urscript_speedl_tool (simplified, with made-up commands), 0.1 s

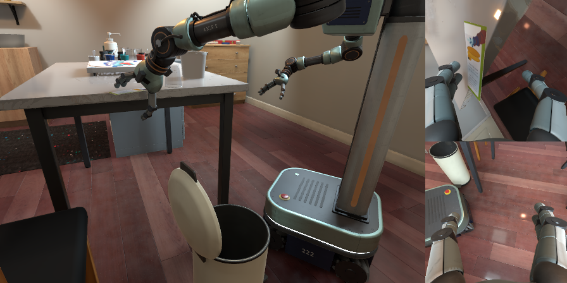R 347 288 1395, -58 67 -46, -64 -3 77, 126, tips 0 -75 146, 12 74 147, -12 74 147. L -235 173 707, -58 72 38, 61 69 -39, 108, tips 0 55 145, 12 -70 146, -12 -70 146. Camera 896, 1 39 92, 100 -2 0

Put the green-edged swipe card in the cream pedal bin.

right: speedl(in_tool([0.000, 0.000, 0.000, 0.00, 0.00, 0.00]), a=5)
right: rq_move(0)
right: set_thumb([0.000, 0.000, 0.000])
right: set_index([0.000, 0.000, 0.000])
right: set_middle([0.000, 0.000, 0.000])
left: speedl(in_tool([-0.013, -0.014, -0.004, 0.05, 0.13, 0.12]), a=5)
left: rq_move(41)
left: set_thumb([0.000, 0.000, 0.000])
left: set_index([0.000, 0.000, 0.000])
left: set_middle([0.000, 0.000, 0.000])
